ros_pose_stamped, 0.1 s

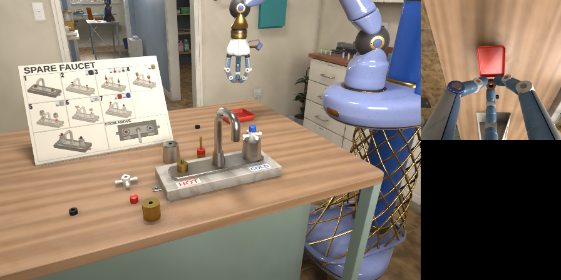R 496 -197 1002, 0 -1 -100, 48 88 -1, 14, tips 0 -15 146, 14 7 146, -13 8 146. Base. Camera 1046 882 1290, -34 -84 -41, -93 38 -1
pose: {position: {x: 0.4956, y: -0.1971, z: 1.0017}, orientation: {x: 0.245, y: 0.970, z: -0.003, w: 0.001}}
gripper: {position: 0.0143}
thumb: {thumb_x: 0.0000, thumb_y: -0.0148, thumb_z: 0.1465}
index: {index_x: 0.0139, index_y: 0.0067, index_z: 0.1464}
middle: {middle_x: -0.0132, middle_y: 0.0076, middle_z: 0.1464}
base: {forward: 0.0000, left: 0.0000, turn_left: 0.000}

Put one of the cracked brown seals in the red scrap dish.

pose: {position: {x: 0.4903, y: -0.1936, z: 0.9714}, orientation: {x: 0.245, y: 0.970, z: -0.003, w: 0.001}}
gripper: {position: 0.0001}
thumb: {thumb_x: 0.0000, thumb_y: -0.0119, thumb_z: 0.1452}
index: {index_x: 0.0093, index_y: 0.0046, index_z: 0.1444}
middle: {middle_x: -0.0089, middle_y: 0.0055, middle_z: 0.1446}
base: {forward: 0.0000, left: 0.0001, turn_left: 0.000}
